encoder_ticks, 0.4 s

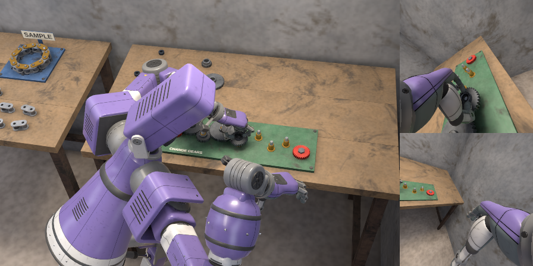R joints 83 103 9 118 111 -101 30, 320 -364 307, 0 0 -100, 100 0 0, 96, tips 15 -12 123, 21 106 124, 4 106 125, -13 107 122. L joints 107 46 -68 137 49 -87 59, 463 69 48, 11 2 -99, -91 41 -9, 13, tips 18 -28 107, 18 -67 108, 6 -45 63, -10 -42 56. Torso joints 296. Base. Camera -134 -956 1390, 27 61 -74, 88 -47 -6
2995,3221,2147,3392,3315,895,2388,96,15,-12,123,21,106,124,4,106,125,-13,107,122,3261,2574,1273,3610,2602,1057,2720,13,18,-28,107,18,-67,108,6,-45,63,-10,-42,56,296,0,0,2048

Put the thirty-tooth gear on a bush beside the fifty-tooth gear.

2996,3220,2146,3392,3315,894,2389,96,15,-12,123,21,106,124,4,106,125,-13,107,122,3258,2573,1279,3591,2632,1063,2710,0,20,-54,92,23,-40,90,6,-45,63,-10,-42,56,296,0,0,2048
